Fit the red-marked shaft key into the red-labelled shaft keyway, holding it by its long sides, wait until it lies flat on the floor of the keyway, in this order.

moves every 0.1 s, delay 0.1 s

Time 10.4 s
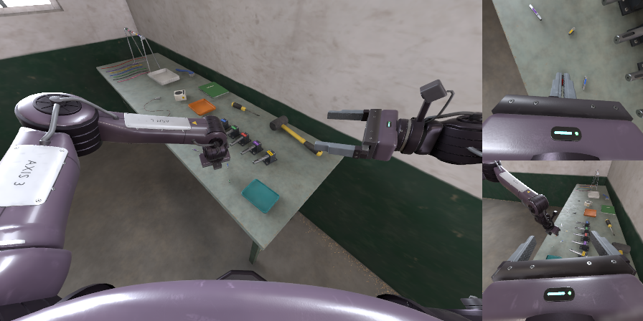C550 R550563328419529550550491586110e623586233 L471640365486588545595500530004e421545307

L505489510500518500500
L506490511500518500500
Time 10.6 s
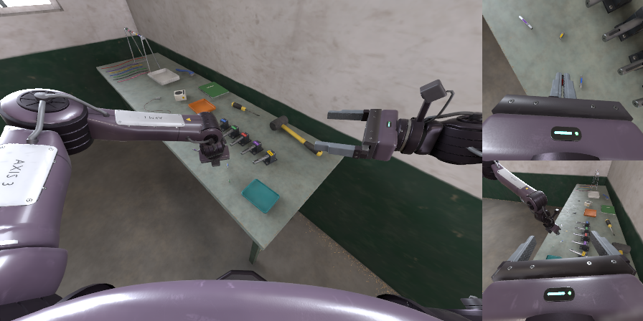C550 R550563328419529550550491586110e623586233 L472638367492588547599500516004e419543306

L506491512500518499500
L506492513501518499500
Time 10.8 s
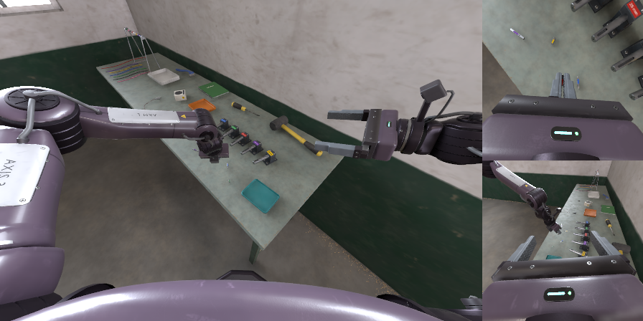C550 R550563328419529550550491586110e623586233 L474636370498588547600500502004e417542305

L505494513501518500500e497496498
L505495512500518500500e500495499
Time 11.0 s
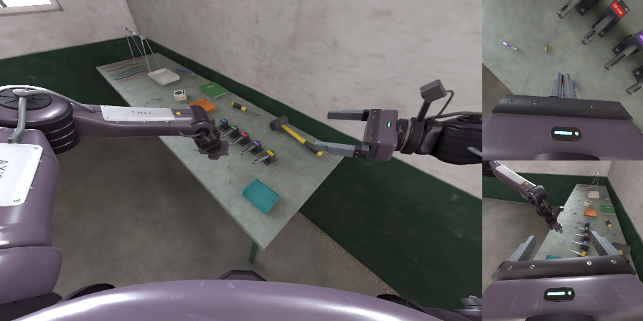C550 R550563328419529550550491586110e623586233 L475635373505588547599500489004e415541304

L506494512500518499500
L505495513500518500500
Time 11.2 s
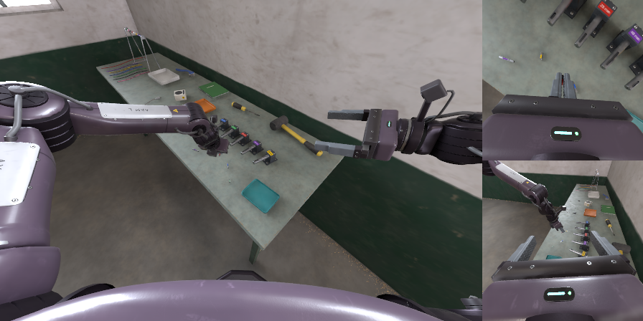C550 R550563328419529550550491586110e623586233 L477633376512588546597500475004e415539304

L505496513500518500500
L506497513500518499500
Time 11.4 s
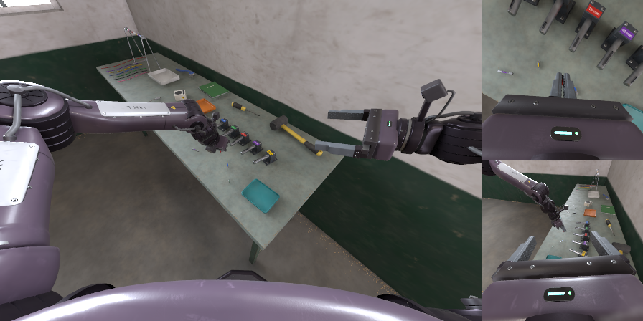C550 R550563328419529550550491586110e623586233 L478633379518588544592500462004e415539304

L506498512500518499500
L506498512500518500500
